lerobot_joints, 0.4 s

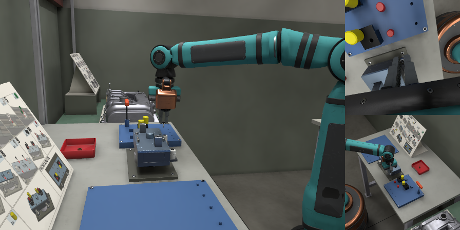R joints 23 -7 103 0 83 -123, 548 -207 993, 0 -1 -100, -98 -17 0, 9. Camera 450 753 1241, 7 -97 -23, -100 -8 3
{"j1.pos": 22.9, "j2.pos": -6.7, "j3.pos": 103.3, "j4.pos": -0.2, "j5.pos": 82.9, "j6.pos": -122.9, "grip.pos": 8}

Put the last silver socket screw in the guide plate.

{"j1.pos": 13.9, "j2.pos": -9.0, "j3.pos": 103.5, "j4.pos": 0.0, "j5.pos": 85.5, "j6.pos": -164.6, "grip.pos": 0}
